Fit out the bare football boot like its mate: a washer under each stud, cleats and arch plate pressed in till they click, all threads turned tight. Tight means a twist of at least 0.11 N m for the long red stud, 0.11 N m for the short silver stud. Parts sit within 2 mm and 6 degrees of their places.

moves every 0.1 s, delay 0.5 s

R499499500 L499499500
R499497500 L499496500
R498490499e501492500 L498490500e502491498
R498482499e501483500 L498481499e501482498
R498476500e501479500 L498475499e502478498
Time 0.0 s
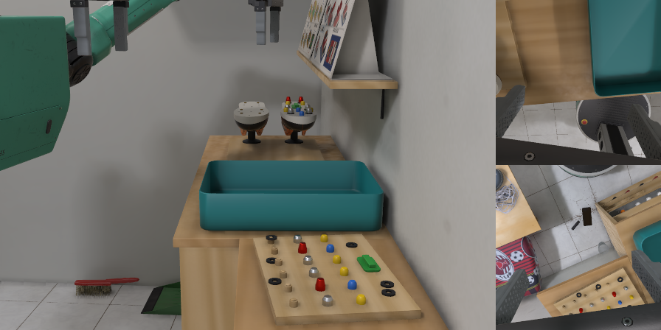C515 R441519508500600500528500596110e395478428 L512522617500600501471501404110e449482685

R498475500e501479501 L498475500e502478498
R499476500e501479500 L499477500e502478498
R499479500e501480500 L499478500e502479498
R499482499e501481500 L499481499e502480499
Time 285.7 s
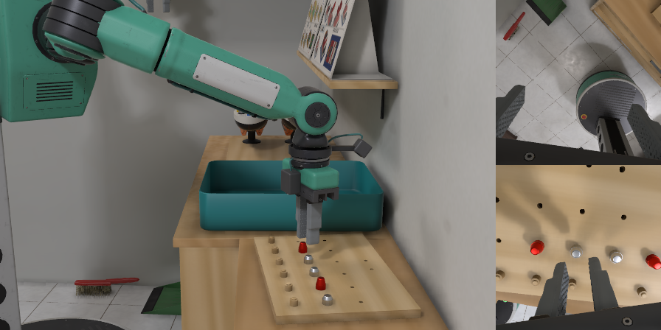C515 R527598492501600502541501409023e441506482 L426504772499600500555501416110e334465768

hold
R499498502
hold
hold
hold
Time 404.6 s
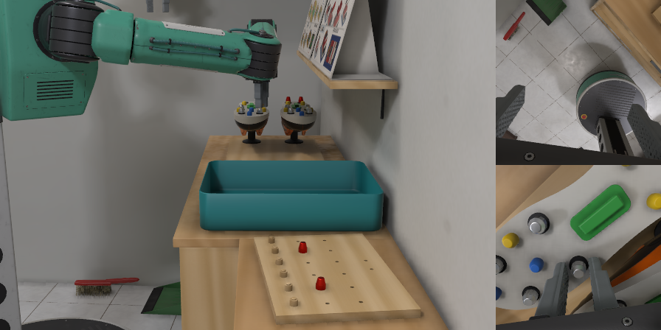C515 R509571699500600500540500592023e505528606 L426504773499600500555501416110e333464768

R499499499500447500500
R499499499500461500500
R500499499500483500500
hold
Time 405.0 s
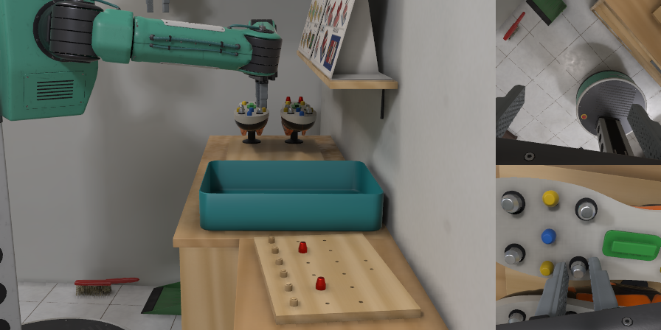C515 R510571700500600500451500587023e506525606 L426504773499600500555501416110e333464768

hold
hold
hold
R499499498
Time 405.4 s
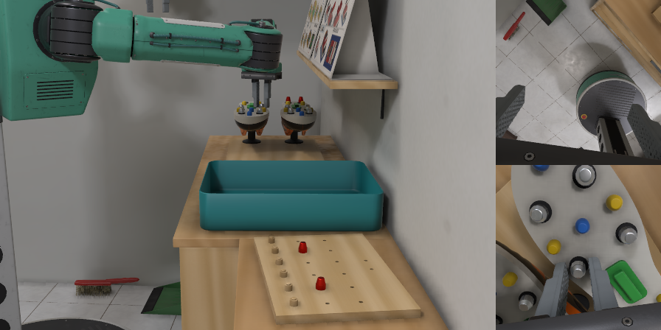C515 R510571699500600500408500539023e506523606 L426504773499600500555501416110e333464768

R499499497
hold
hold
R500499499500500500477
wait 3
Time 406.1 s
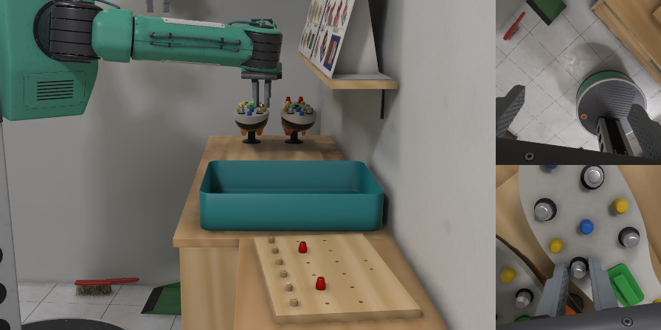C515 R510571699500600500408500539023e506523605 L426504773499600500555501416110e333464768

hold
hold
hold
R500499498500514500500
R500499498500536499500
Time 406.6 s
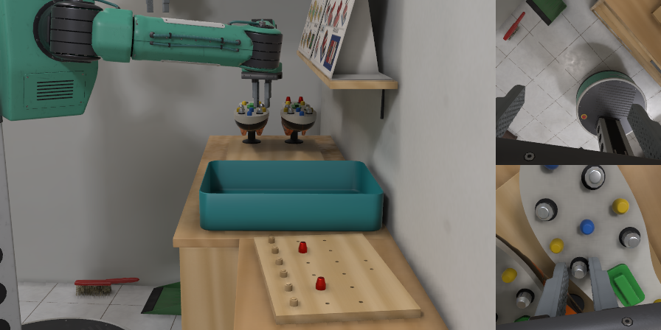C515 R510571699500600500408500539019e506523606 L426504773499600500555501416110e333464768

R500499498500549499500
R500499498500553500500
R500499498500554500500
R501499498500554500500
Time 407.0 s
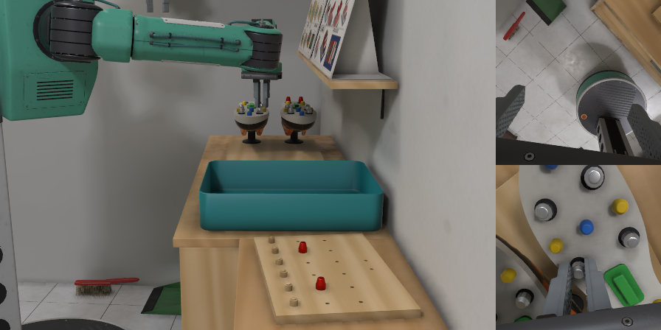C515 R510571699500600500409500541014e506523606 L426504773499600500555501416110e333464768

R501499497500553500500e499507503
R501499497500553500500
R501499497500544500500
R501499497500530500500
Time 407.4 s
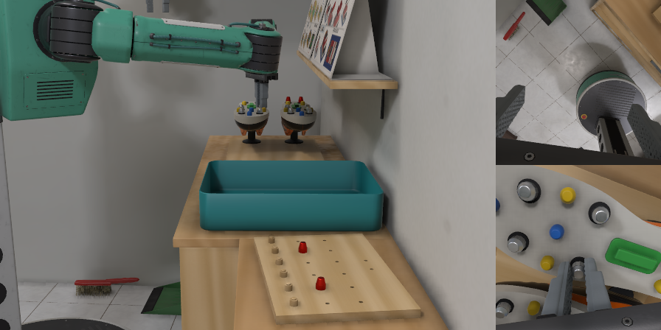C515 R509571699500600500471500596014e506525606 L426504773499600500555501416110e333464768

R501499497499521500500
R500499497499518499500
R500499497500517499500
R501499496500517500500
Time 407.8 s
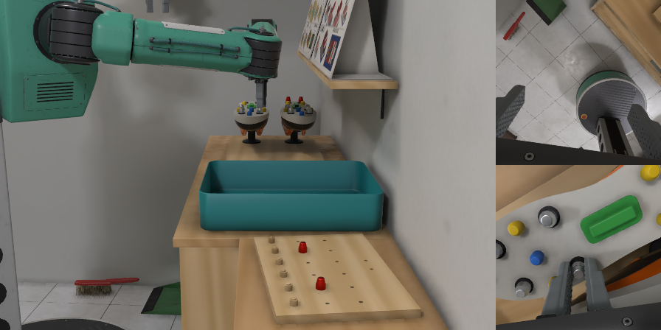C515 R509571700499600500544500590014e506527606 L426504773499600500555501416110e333465767

R500499496499527500500
R500499496499542500500
R500499496500551500500
R500500496500553500500
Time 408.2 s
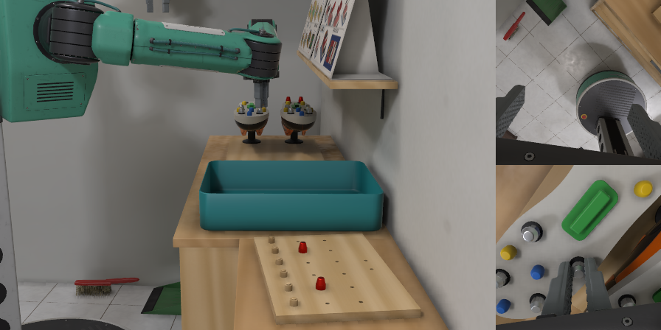C515 R509571700499600500569500572014e506528606 L426504773499600500555501416110e333465768

R500500496499553500500e497509503
R500499496499553501500e497509504
R499499496500554501500e498507503
R499500496500554500500e498507503
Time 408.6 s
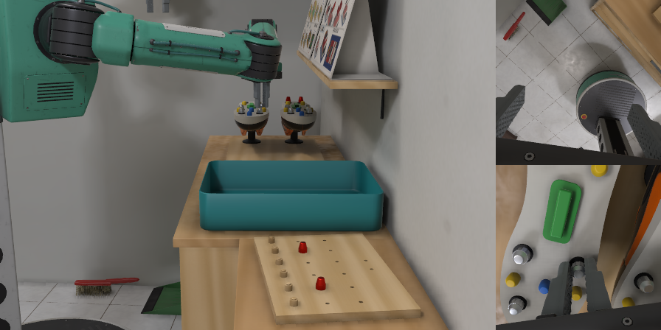C515 R510571700499600501595500532014e505529606 L426504773499600500555501416110e333465768

R499500496499539501500e497507503
R499499496499517501500
hold
hold
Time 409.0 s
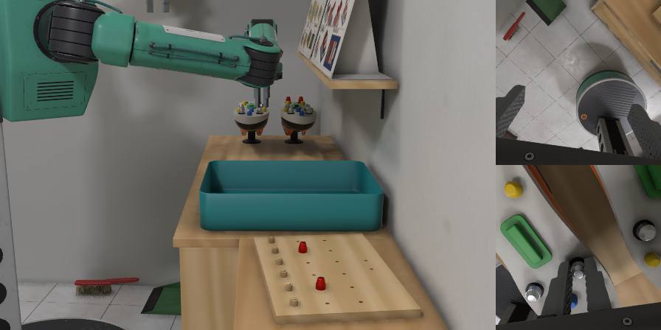C515 R510571700500600501583501444014e505532606 L426504773499600500555501416110e333465768

R500499498500500500500
hold
hold
hold
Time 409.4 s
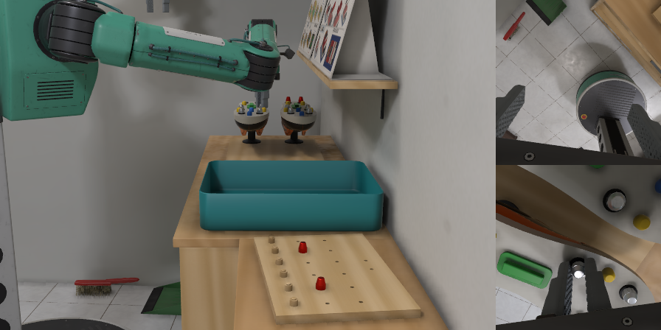C515 R510571700500600501558501418014e504534607 L426504773499600500555501416110e333464768

hold
R500499499500500500500
hold
hold
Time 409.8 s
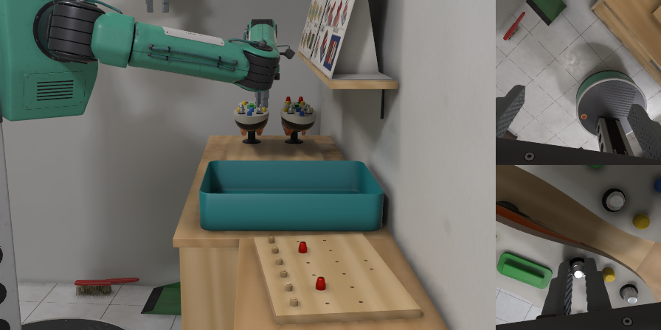C515 R510571700500600501557501418014e504534607 L426504773499600500555501416110e333465768

hold
R500499498500500500510
R500499498500500500509
hold
R499499499
R499499499500492500500
R499499498500471500500
R499499497500454500500
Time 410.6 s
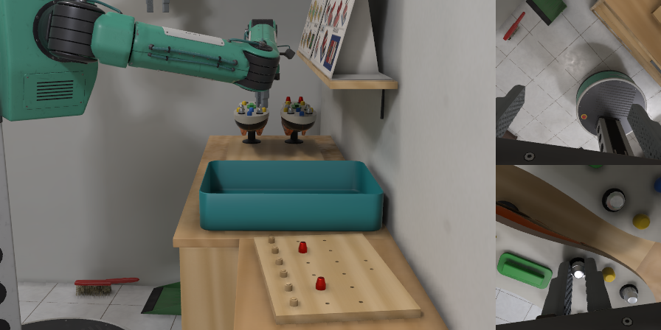C515 R510571700499600501557501418024e504534607 L426504773499600500555501416110e333465768

R499499497500448500500
R499500498500446500500
R500499499500446500500
R500499498500446500500
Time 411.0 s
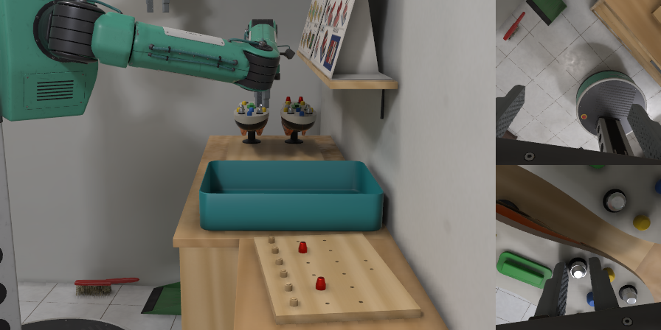C515 R510571700499600500566501425023e504533607 L426504773499600500555501416110e333465768

R499499498500446500500
R500499498500447500500
R500499499500446500500
R500499499500446500500
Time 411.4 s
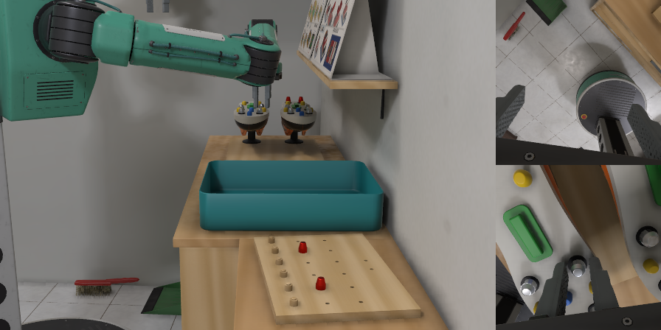C515 R510572699499600500600501495023e505530607 L426504773499600500555501416110e333465768

R499499498500447500500e500499500
R500499498500446500500
R500499499500446500500
R500498499500446500500
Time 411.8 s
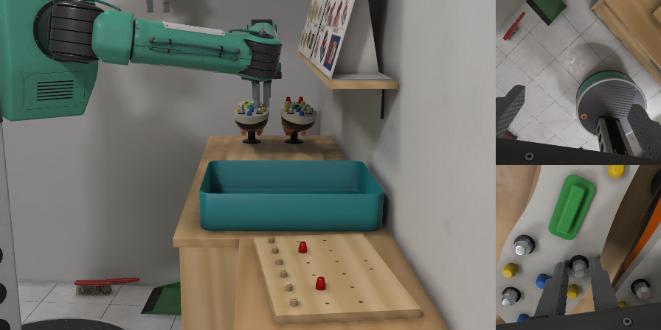C515 R510571699500600500572500570023e506527606 L426504773499600500555501416110e333465768

R499499499500446500500
R499499499500447500500
R500499498500446500500
R500499498500453500500
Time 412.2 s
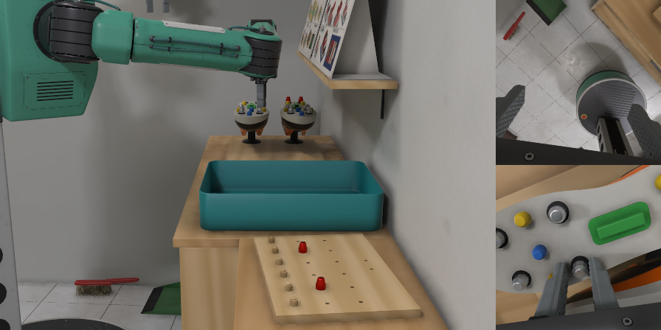C515 R510572699500600500507500600023e506526606 L426504773499600500555501416110e333465768

R500499499500474500500
R499499499500492500500
hold
hold
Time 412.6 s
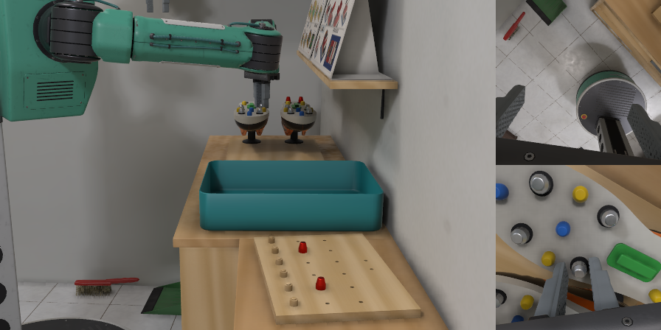C515 R510571699500600500432500573023e506524605 L426504773499600500555501416110e333465768

R500499499500501500477
hold
hold
hold
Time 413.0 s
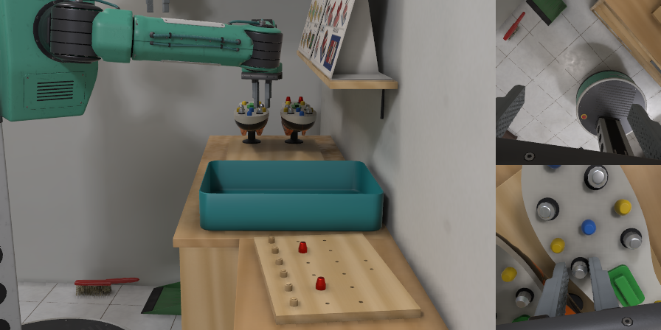C515 R510571699500600500407500536023e506523605 L426504773499600500555501416110e333465768

R500499498500507500500
R500499498500527500500
R500499498500546500500
R500499498500553500500e498508504
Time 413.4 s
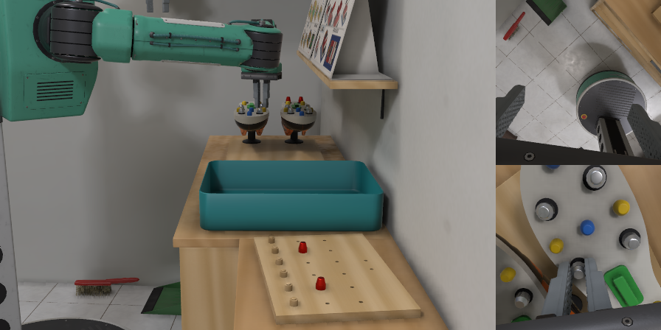C515 R510571699500600500407500537014e506523605 L426504773499600500555501416110e333465768

R500499498500554500500
R501499498500554500500
R501499498500553500500
R501499498500553500500
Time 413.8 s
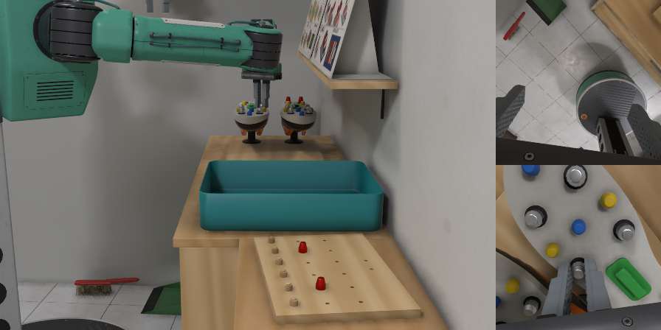C515 R509571699500600500428500569014e506524606 L426504773499600500555501416110e333465768

R501499497500554500500
R501499497500554500500
R501499497499554500500
R500499497499554500500
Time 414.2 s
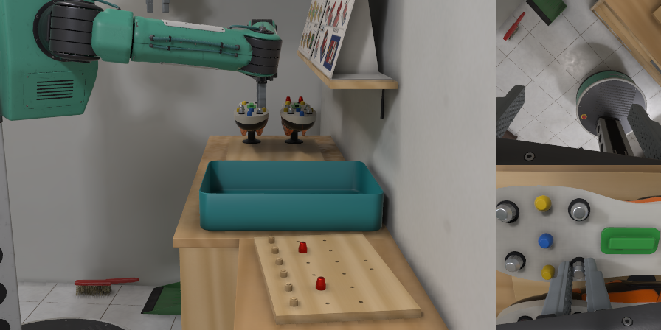C515 R509572699499600500502500600014e506526606 L425504773499600500555501416110e333464768

R500499497500555500500
R500499496500554500500
R500499496499554500500
R500499496499554500500
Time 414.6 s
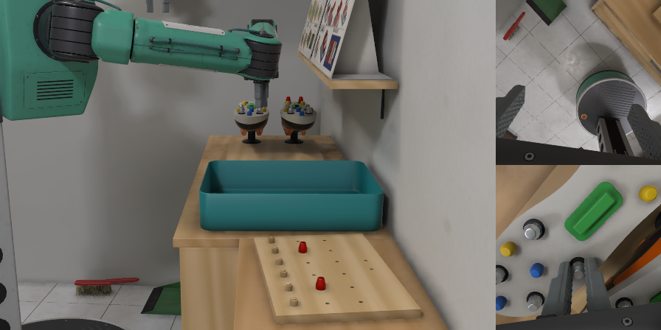C515 R509572700499600500574500567014e505528606 L426504773499600500555501416110e333464768

R500499496500554501500
R499499496500554501500
R499499496500547501500
R499499497499526501500
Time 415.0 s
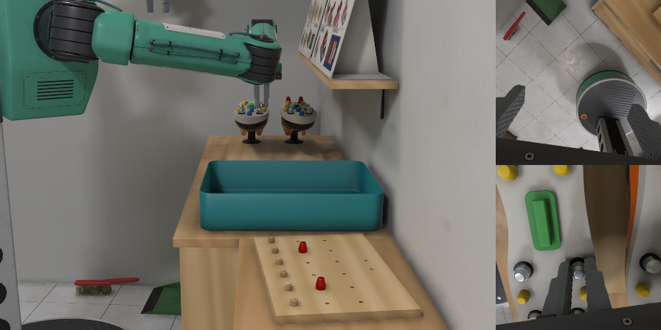C515 R510572700500600501599501490014e505530606 L426504773499600500555501416110e333464768

hold
R499499497500501500500
hold
hold
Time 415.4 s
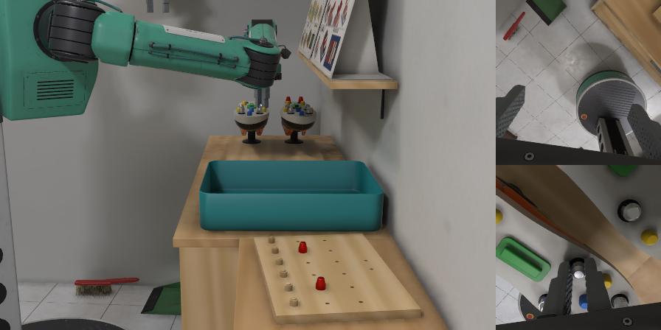C515 R510572700500600501563501422014e504533606 L426504773499600500555501416110e333464768

R499499498500500500500
hold
hold
hold
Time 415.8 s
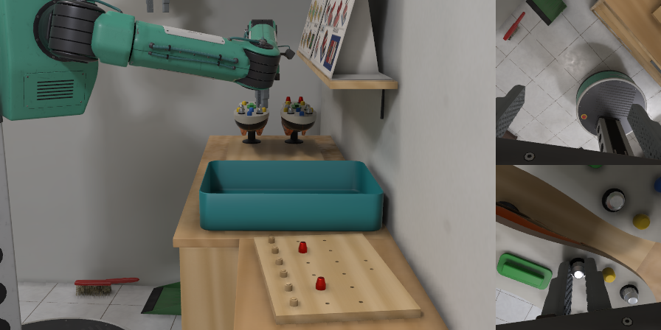C515 R510572700500600501557501418014e504533607 L426504773499600500555501416110e333464768

R500499499500500500500
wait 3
R499499499500500500510
R499499499500500500509
hold
R500499498
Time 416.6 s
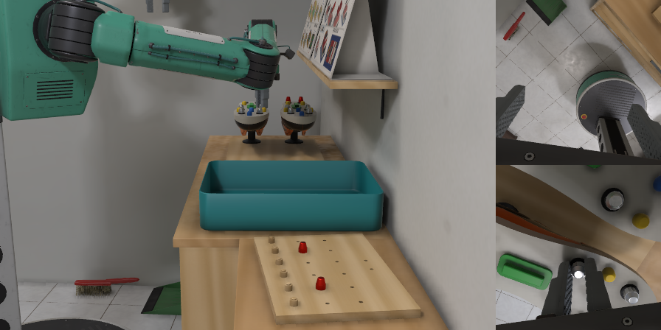C515 R510572700500600501556501417014e504533607 L426504772499600500555501416110e333464768

R500499498500498500500
R499499497500480500500
R499499497500458500500
R499499497500448500500
R499499498500446500500
